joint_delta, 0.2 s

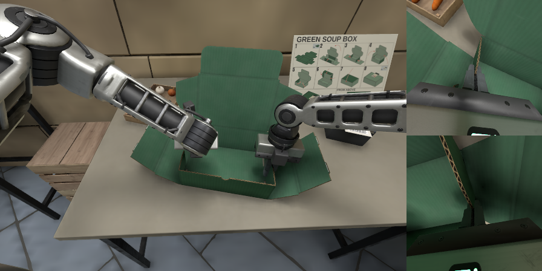R joints 93 27 -117 91 100 -68 59, 434 -121 32, -13 0 -99, 0 -100 0, 3. L joints 98 20 -126 110 46 -75 120, 481 113 64, 61 21 -77, 25 -97 -6, 3. Torso joints 425. Base. Head 11 46. Camera 118 15 479, 69 13 -72, 19 -98 0

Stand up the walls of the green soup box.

R509508496523484513521501 L496521500518503532517501 T491 B500500500 E500499
